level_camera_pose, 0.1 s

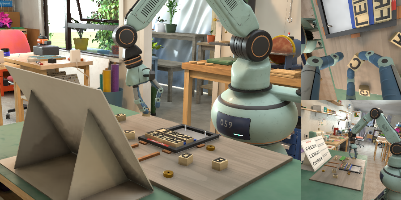R 1 319 1247, 33 94 3, -94 33 -5, 40, tips 0 -27 146, 25 14 147, -25 14 147. Base. Camera 412, 0 23 97, 100 -2 0
R500580562533594503406533495040t500500500i500500500m500500500 B500500500

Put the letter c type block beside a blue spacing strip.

R514581554532594488412534534036i497499499m504499499
